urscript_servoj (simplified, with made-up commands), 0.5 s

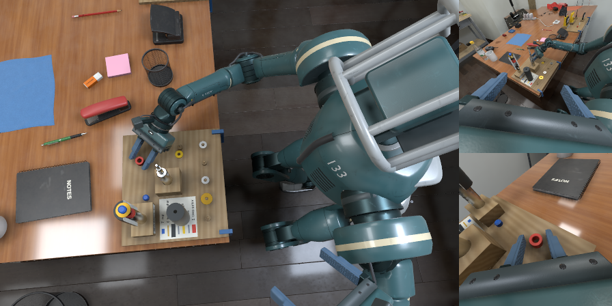R joints 34 27 -30 98 -129 59 -12, 588 -104 15, 60 56 -57, 69 -73 0, 41. L joints 37 79 38 130 -48 89 -11, 247 248 378, 53 -68 -51, -85 -39 -36, 110. Torso joints 252. Base. Camera 371 208 952, -5 -31 -95, -99 13 1
right: servoj([0.5855, 0.4749, -0.5149, 1.7070, -2.2474, 1.0265, -0.2042])
right: rq_move(159)
left: servoj([0.6438, 1.3738, 0.6595, 2.2769, -0.8334, 1.5567, -0.1967])
left: rq_move(0)
set_torso([0.252])
set_base([0.000, 0.000, 0.0000])

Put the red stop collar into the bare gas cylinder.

right: servoj([0.5846, 0.4751, -0.5150, 1.7072, -2.2477, 1.0254, -0.2050])
right: rq_move(208)
